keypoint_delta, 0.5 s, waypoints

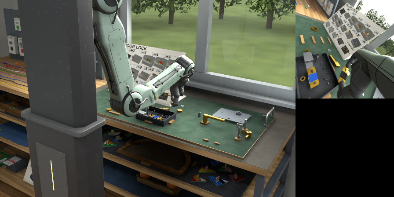R 134 649 1579, -3 100 1, -2 -1 100, 35, tips 20 19 134, 21 93 135, 9 54 76, -13 52 67. Base. Camera 735, 0 37 93, 100 -1 0

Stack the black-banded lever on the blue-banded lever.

R469505488511499514483499478t500513497i502486496m500500500r500500500 B500500500
